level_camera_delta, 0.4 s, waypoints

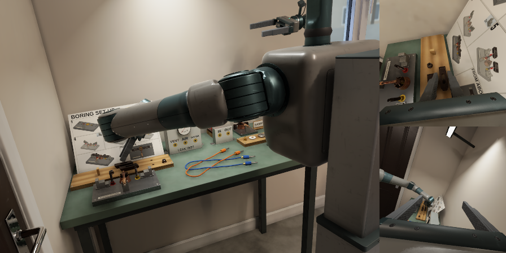R 320 -16 1249, -99 7 -14, -15 -28 95, 128. L -364 481 1076, -55 82 -17, -30 0 96, 31. Base. Camera 546, -3 32 95, 99 10 0

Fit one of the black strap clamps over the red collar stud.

R499500500 L500512500501498500502 B500500500
